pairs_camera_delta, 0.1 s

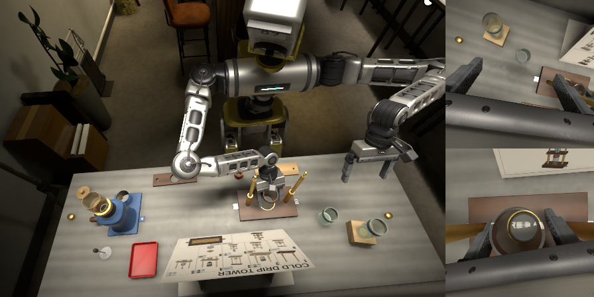R 187 206 880, 15 86 49, -97 23 -11, 74. L 432 84 673, 6 83 56, -100 9 -3, 110. Base. Camera 1705, -2 -52 -86

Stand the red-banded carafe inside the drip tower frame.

R: rotation rx=+0.1 ry=+0.1 rz=+0.0 grip=+4 | base forward=+0 left=+0 turn_left=+0.0
